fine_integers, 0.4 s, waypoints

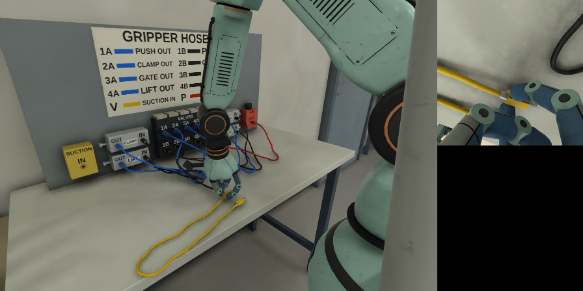R 359 32 20, 6 -19 -98, 26 -95 20, 19, tips 0 28 99, 11 3 142, -13 3 142. Base. Camera -83 405 413, 72 -58 -37, -63 -78 -1
35884,3184,2005,29189,3965,482,1903,0,2808,9924,1117,255,14240,-1253,348,14227,0,0,0

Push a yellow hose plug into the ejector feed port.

41811,10615,14543,25922,7463,1864,459,0,2803,9983,-350,143,13485,90,57,13479,-2,-1,0
